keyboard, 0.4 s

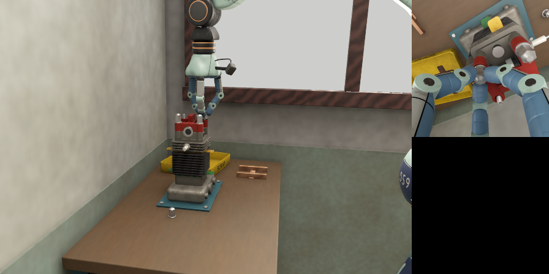R -4 178 986, 1 100 1, -95 1 -32, 8, tips 0 -13 147, 11 6 146, -10 5 146. Base. Camera 411, 0 25 97, 100 -1 0

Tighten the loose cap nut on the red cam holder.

> e49 x8
